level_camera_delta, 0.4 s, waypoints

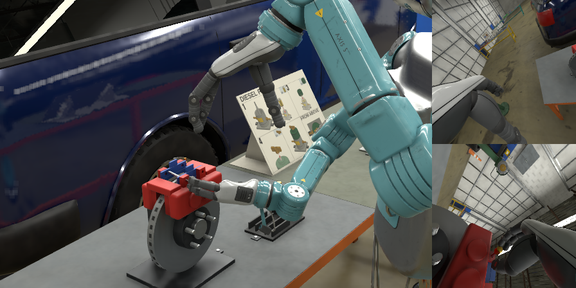R -67 635 1371, -78 -5 62, -56 -39 -73, 30, tips 15 24 125, 24 69 125, 7 69 125. L 20 315 895, 0 100 0, 100 0 -7, 96, tips 15 12 123, 21 -106 124, 4 -106 125. Base. Camera 923, -2 36 93, 100 4 0

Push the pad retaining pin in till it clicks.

R501500499500500500488t500507500i500495500m500495500 B500500500
